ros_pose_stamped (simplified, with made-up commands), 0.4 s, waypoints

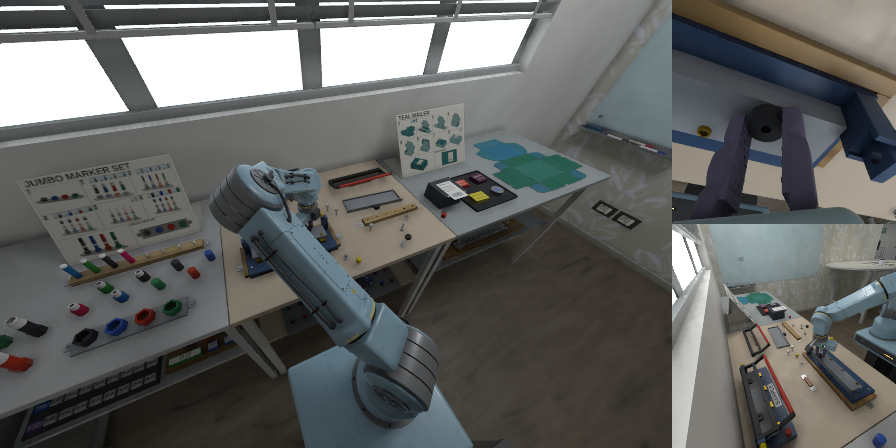R 585 12 63, 0 1 -100, 56 -83 -1, 23. Head -23 46. Camera 14 152 669, 64 -28 -72, -40 -92 0
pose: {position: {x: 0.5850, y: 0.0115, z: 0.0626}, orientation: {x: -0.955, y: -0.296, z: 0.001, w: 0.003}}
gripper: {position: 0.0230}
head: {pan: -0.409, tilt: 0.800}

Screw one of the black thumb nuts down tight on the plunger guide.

pose: {position: {x: 0.5786, y: 0.0096, z: 0.0625}, orientation: {x: -0.999, y: 0.048, z: 0.000, w: 0.004}}
gripper: {position: 0.0141}
head: {pan: -0.408, tilt: 0.800}
